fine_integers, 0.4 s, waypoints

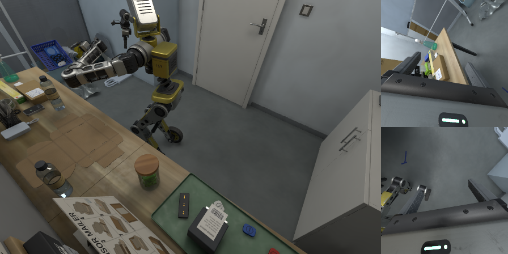R 396 -240 963, 20 0 -98, 56 -82 11, 110. L 498 120 995, 90 0 -43, -41 -26 -87, 110. Base. Camera -559 1032 1602, 18 -67 -72, -94 -33 7
39580,-23992,96300,29287,9162,2997,11000,49780,12034,99467,-17560,13489,-11125,11000,0,0,0

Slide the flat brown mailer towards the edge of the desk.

39369,-24017,96419,29272,9158,3050,11000,49651,12024,99633,-17535,13471,-11149,11000,-133,-1,387
